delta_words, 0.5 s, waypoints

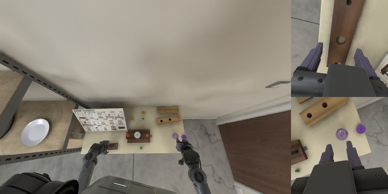R 266 815 -2, 8 91 41, 98 0 -19, 33. L -348 992 -55, -1 100 0, -5 0 100, 76. Base. Head 11 66. Camera 1038, 0 91 41, 100 0 0

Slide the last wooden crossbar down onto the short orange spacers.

R right 0 tipaway 0 L right 1 down 33 tipaway 0 B500500500 E499500
